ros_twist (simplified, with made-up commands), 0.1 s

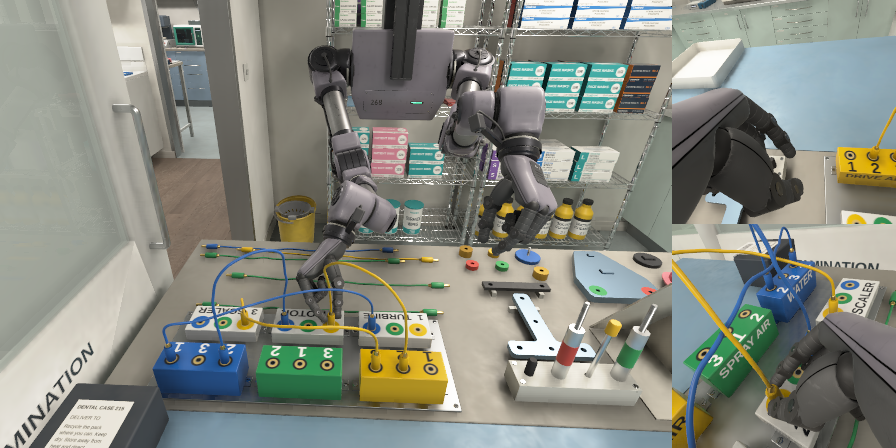R 759 -174 57, 64 31 -71, 28 -95 -16, 3, tips 13 33 125, 21 58 126, 5 46 62, -12 43 56, -28 40 51. L 769 85 223, 15 -40 -90, -91 -42 4, 11, tips 15 -28 124, 22 -65 125, 5 -43 74, -11 -40 66, -27 -38 59. Base. Camera 1293 -144 537, -88 -3 -48, -4 100 1

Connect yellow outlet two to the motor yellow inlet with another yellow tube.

right_twist: {linear: {x: 0.003, y: 0.004, z: 0.037}, angular: {x: -0.03, y: -0.05, z: 0.00}}
right_gripper: {position: 0.004}
right_thumb: {thumb_x: 0.003, thumb_y: -0.021, thumb_z: 0.003}
right_index: {index_x: 0.000, index_y: 0.000, index_z: 0.000}
right_middle: {middle_x: 0.000, middle_y: 0.000, middle_z: 0.000}
right_ring: {ring_x: 0.000, ring_y: 0.000, ring_z: 0.000}
right_little: {little_x: 0.000, little_y: 0.000, little_z: 0.000}
left_twist: {linear: {x: 0.000, y: 0.000, z: 0.000}, angular: {x: 0.00, y: 0.00, z: 0.00}}
left_gripper: {position: 0.011}
left_thumb: {thumb_x: 0.000, thumb_y: 0.000, thumb_z: 0.000}
left_index: {index_x: 0.000, index_y: 0.000, index_z: 0.000}
left_middle: {middle_x: 0.000, middle_y: 0.000, middle_z: 0.000}
left_ring: {ring_x: 0.000, ring_y: 0.000, ring_z: 0.000}
left_little: {little_x: 0.000, little_y: 0.000, little_z: 0.000}
cmd_vel: {linear: {x: 0.000, y: 0.000}, angular: {z: 0.00}}
